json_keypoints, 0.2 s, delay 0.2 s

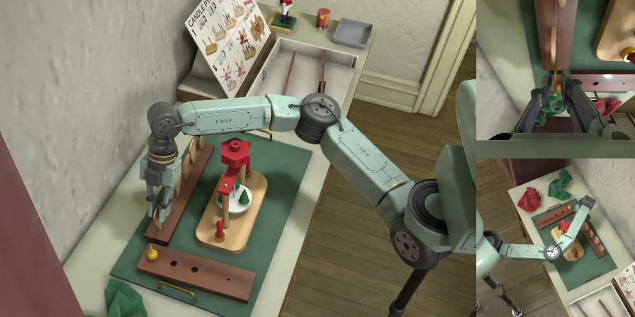R 822 -98 888, 7 34 -94, -98 22 0, 19. Base. Camera 589 618 1910, 4 -66 -75, -100 -9 3
{"arm": {"points": [812.7, -138.3, 1000.3, 840.6, -102.2, 887.6, 802.6, -93.9, 887.6]}, "base": [0.0, 0.0, 0.000]}

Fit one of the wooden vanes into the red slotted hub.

{"arm": {"points": [812.6, -138.2, 1000.0, 831.6, -100.3, 887.3, 812.1, -95.8, 887.3]}, "base": [-0.1, 0.1, 0.000]}
